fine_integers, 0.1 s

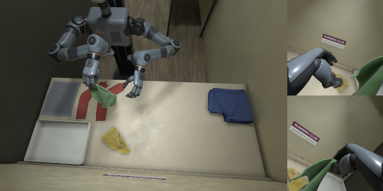R 605 30 474, 48 -7 -88, 86 -14 48, 0, tips 17 47 119, 25 59 124, 6 58 124, -13 53 121. L 587 190 382, 45 -69 -56, -87 -49 -10, 55, tips 16 -11 124, 27 -83 125, 6 -82 124, -16 -82 121. Base. Camera 949 347 1196, -38 -6 -92, -7 100 -4
60483,2992,47394,20757,17676,4649,0,1715,4744,11915,2462,5942,12450,560,5773,12378,-1314,5336,12099,58710,18975,38160,21054,-13027,11841,5458,1622,-1142,12365,2681,-8250,12454,560,-8249,12441,-1578,-8245,12056,0,0,0

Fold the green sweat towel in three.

61196,5376,47576,20826,17579,4621,0,2140,6947,10707,2274,3917,11546,560,4891,11957,-1326,5372,12099,59094,19055,39128,20622,-12200,12277,5494,1638,-1186,12363,2673,-8274,12454,560,-8186,12446,-1564,-8189,12060,0,0,-1
